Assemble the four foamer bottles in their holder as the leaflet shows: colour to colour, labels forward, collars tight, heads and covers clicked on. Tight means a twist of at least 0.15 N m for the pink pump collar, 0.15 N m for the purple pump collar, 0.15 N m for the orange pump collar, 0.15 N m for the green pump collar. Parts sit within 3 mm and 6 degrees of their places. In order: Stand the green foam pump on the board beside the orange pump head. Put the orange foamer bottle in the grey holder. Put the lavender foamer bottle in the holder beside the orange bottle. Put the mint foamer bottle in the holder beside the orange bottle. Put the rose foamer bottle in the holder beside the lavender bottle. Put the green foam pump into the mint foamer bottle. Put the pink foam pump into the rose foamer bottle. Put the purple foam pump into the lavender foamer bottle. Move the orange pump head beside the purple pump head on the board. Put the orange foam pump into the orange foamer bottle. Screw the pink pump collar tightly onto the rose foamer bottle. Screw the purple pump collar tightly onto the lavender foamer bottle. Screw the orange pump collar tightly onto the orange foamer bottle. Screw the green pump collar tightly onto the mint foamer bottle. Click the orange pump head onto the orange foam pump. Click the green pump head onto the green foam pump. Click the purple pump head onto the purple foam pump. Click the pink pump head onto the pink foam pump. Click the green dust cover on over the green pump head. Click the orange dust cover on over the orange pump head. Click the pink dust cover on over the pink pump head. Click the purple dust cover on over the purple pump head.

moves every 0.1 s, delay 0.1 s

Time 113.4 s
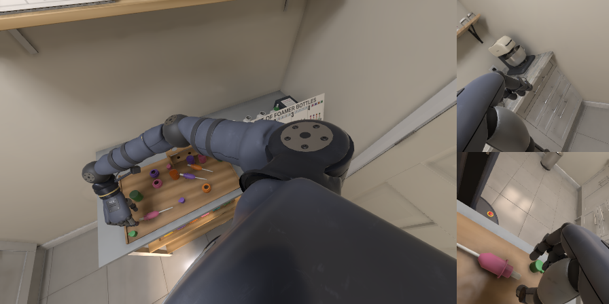C555 R408655283500600500540500408025t515519625i515574626m506544574r490540566l478539560e464578324 L359577203467594510590534474096t515512623i521394624m504394625r487393622l472396602e426529116 E446555

R501518498
R501520498i500494500
R500518499t500505500i500493500
R501514500t500505500i500494500
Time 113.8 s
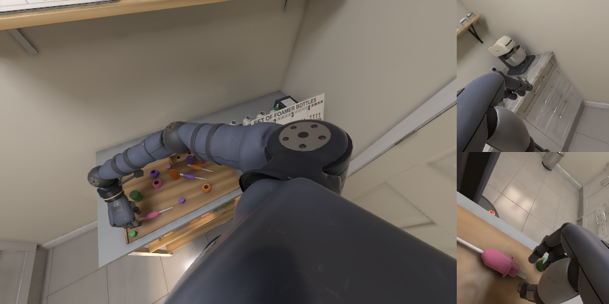C555 R408663283500600499541499409015t515525625i515567626m506544574r490540566l478539560e463583319 L359577203467594510590534474096t515512623i521394624m504394625r487393622l472396602e426529116 E446555

R501508500t500505500i500493500
R500504500501500500500t500505500i501493500
R500501500t500505500i501493500
Rt500505500i501493500
